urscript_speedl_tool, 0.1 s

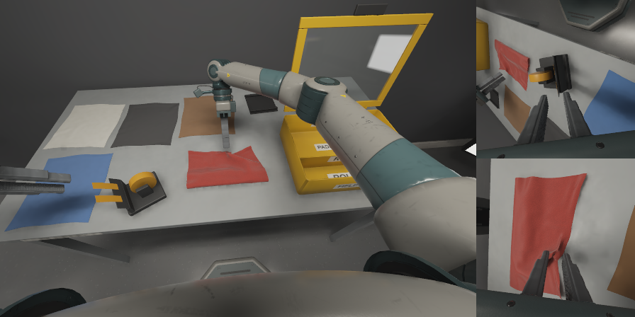R -45 558 471, 5 88 -48, -8 48 87, 25. L -456 427 223, 52 79 34, -66 62 -43, 29. Base. Head -6 54. Camera 1459, 0 82 58, 100 0 0

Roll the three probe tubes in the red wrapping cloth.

speedl(in_tool([-0.130, -0.081, -0.028, -0.54, -0.06, 0.01]), a=5) # right
rq_move(205) # right
speedl(in_tool([0.000, 0.000, 0.000, 0.00, 0.00, 0.00]), a=5) # left
rq_move(197) # left
set_base([0.000, 0.000, 0.00])
set_head([0.00, 0.00])
